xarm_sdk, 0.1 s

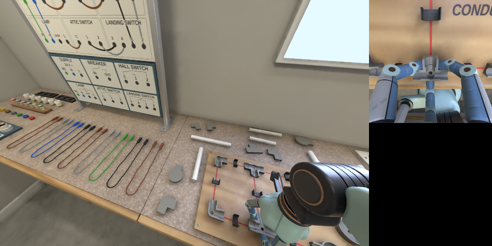R 199 17 37, 0 0 -100, -62 -79 0, 33, tips 0 -23 146, 20 11 145, -24 13 146. Base. Camera 87 224 483, 75 12 -65, 16 -99 0
arm.set_servo_cartesian([199.1, 16.9, 36.8, 179.8, 0.1, -38.1])
arm.set_gripper_position(200)
arm.move_thumb(0.0, -23.3, 145.7)
arm.move_index(20.3, 11.4, 145.4)
arm.move_middle(-24.1, 13.3, 146.2)
base.move(0.0, 0.0, 0.0)

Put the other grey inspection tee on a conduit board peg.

arm.set_servo_cartesian([198.5, 17.0, 28.6, 179.9, 0.1, -38.1])
arm.set_gripper_position(111)
arm.move_thumb(0.0, -14.4, 142.2)
arm.move_index(9.4, 7.4, 141.2)
arm.move_middle(-9.2, 3.9, 140.0)
base.move(-0.1, 0.0, 0.0)
